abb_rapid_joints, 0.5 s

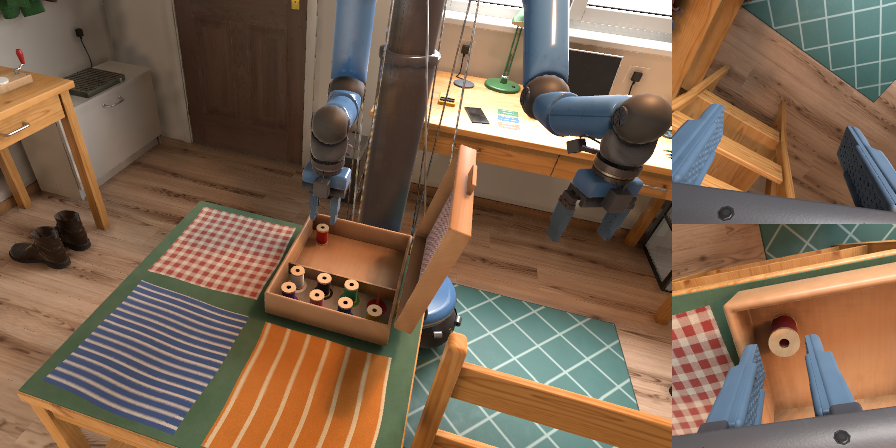R joints 15 -5 111 0 -107 8, 390 -301 867, 0 0 -100, 39 92 0, 36. L joints -8 36 78 0 -113 8, 622 141 995, 0 0 -100, 0 100 0, 94. Torso joints 730. Base. Camera 1171 -422 1465, -77 15 -62, 13 99 8
T_ROB_R: MoveAbsJ [15.4,-4.8,111.2,0.1,-106.6,7.8], vmax, fine, tool0;
T_ROB_R: g_MoveTo 35.6;
T_ROB_L: MoveAbsJ [-7.9,35.5,77.8,0.0,-113.3,7.9], vmax, fine, tool0;
T_ROB_L: g_MoveTo 94.0;
Set_torso [730.4];
Set_base [0.0,0.0,0.0];

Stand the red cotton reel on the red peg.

T_ROB_R: MoveAbsJ [15.5,-4.8,110.0,0.1,-105.3,7.8], vmax, fine, tool0;
T_ROB_R: g_MoveTo 39.6;
